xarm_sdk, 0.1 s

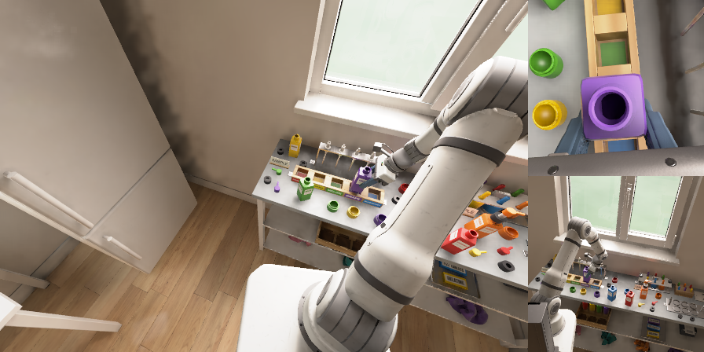R 534 -171 94, 10 41 -91, 97 -25 0, 46. Base. Camera -1 159 750, 61 7 -79, 12 -99 0
arm.set_servo_cartesian([534.1, -170.6, 94.2, -179.7, -24.9, 75.3])
arm.set_gripper_position(352)
base.move(0.0, 0.0, 0.0)

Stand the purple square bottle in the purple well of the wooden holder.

arm.set_servo_cartesian([534.2, -170.6, 89.5, -179.7, -24.9, 75.1])
arm.set_gripper_position(314)
base.move(-0.1, 0.0, 0.0)
